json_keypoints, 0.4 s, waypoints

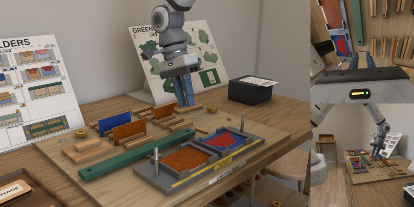R 523 -21 920, -32 7 -95, 92 -20 -33, 22. Base. Camera 101 644 1191, 59 -74 -33, -79 -62 -2
{"arm": {"points": [561.6, -29.7, 1033.8, 503.8, -17.1, 927.3, 543.0, -25.8, 913.5]}, "base": [0.0, 0.0, 0.000]}

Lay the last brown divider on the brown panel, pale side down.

{"arm": {"points": [614.0, -44.2, 1039.2, 592.9, -39.9, 919.2, 634.3, -48.7, 919.1]}}
